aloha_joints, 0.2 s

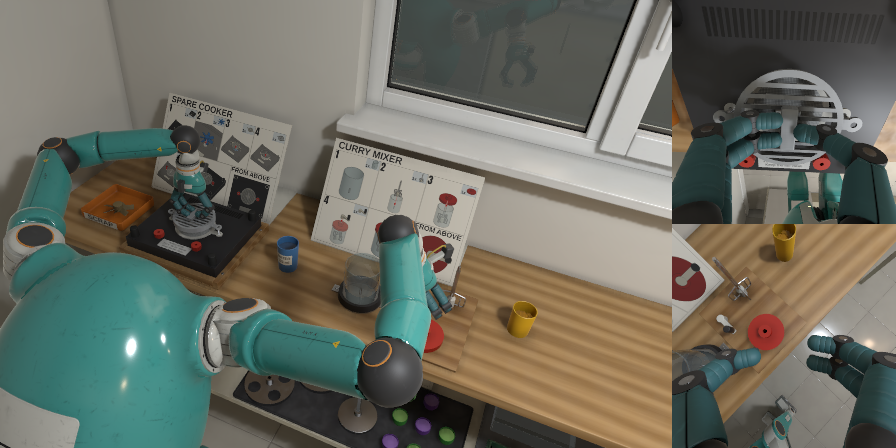R joints 99 138 -60 128 -86 76 -22, 381 -521 200, 33 -33 -88, -71 -70 0, 45, tips 0 -32 130, 12 31 131, -12 30 131. L joints 112 64 -67 100 -84 96 -30, 526 166 89, -2 2 -100, -4 -100 -2, 10, tips 0 18 129, 12 -9 130, -12 -9 131. Torso joints 337. Base. Camera -462 -585 1043, 74 25 -63, 36 -93 6
[1.952, 1.114, -1.172, 1.752, -1.470, 1.681, -0.521, 0.08, 0.000, 0.018, 0.129, 0.012, -0.009, 0.130, -0.012, -0.009, 0.131, 1.721, 2.402, -1.056, 2.229, -1.508, 1.333, -0.381, 0.36, 0.000, -0.032, 0.130, 0.012, 0.031, 0.131, -0.012, 0.030, 0.131, 0.337, 0.000, 0.000, 0.000]

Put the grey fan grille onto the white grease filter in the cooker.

[1.943, 1.113, -1.175, 1.753, -1.478, 1.671, -0.522, 0.00, 0.000, 0.002, 0.120, 0.012, 0.004, 0.122, -0.012, 0.005, 0.122, 1.721, 2.402, -1.056, 2.229, -1.508, 1.332, -0.382, 0.36, 0.000, -0.032, 0.130, 0.012, 0.030, 0.131, -0.012, 0.031, 0.131, 0.337, 0.000, 0.000, 0.000]
